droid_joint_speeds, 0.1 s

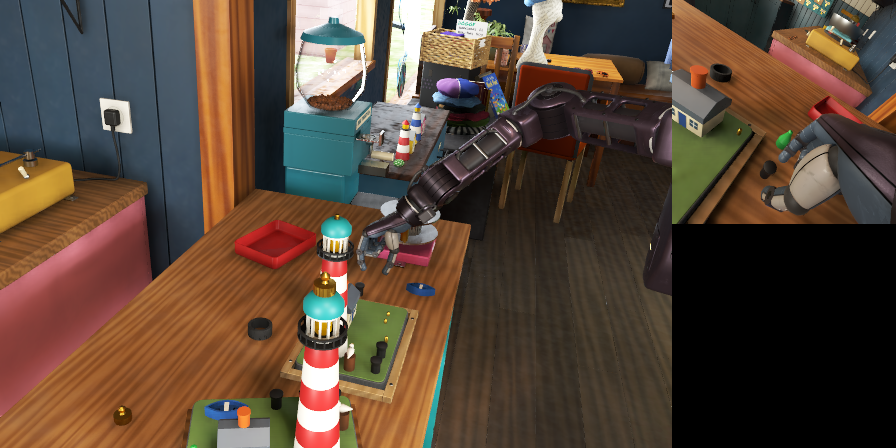R joints 88 31 -118 89 53 -29 74, 570 -44 65, -6 23 -97, 96 27 1, 18, tips 13 18 105, 13 61 106, 6 37 62, -9 34 55, -18 33 50. Torso joints 737. Base. Camera 129 882 652, 45 -78 -44, -85 -52 5

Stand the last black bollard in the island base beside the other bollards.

[0.03, 0.00, -0.01, 0.01, 0.03, 0.00, -0.01, 0.77, 0.000, 0.000, 0.000, 0.000, 0.000, 0.000, 0.000, 0.000, 0.000, 0.000, 0.000, 0.000, 0.000, 0.000, 0.000, -0.016, 0.000, 0.000, 0.00]
